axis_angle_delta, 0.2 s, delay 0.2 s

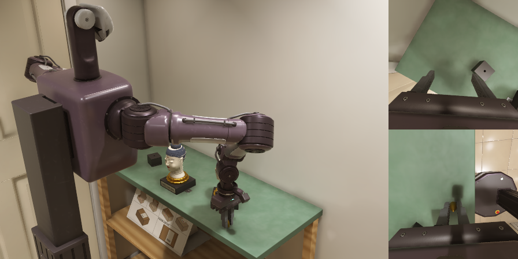R 394 -228 16, 0 0 -100, -100 0 0, 15. L 429 411 113, 31 14 -94, 43 -90 0, 85. Base. Camera -513 -1117 948, 60 69 -41, 75 -66 -3

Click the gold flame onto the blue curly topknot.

right position: 0.0 0.2 1.8; rotation: 0.56 -0.79 -0.25 0.1; gripper: 0.0
left position: 0.0 0.0 0.0
base: 0.0 0.0 0.0
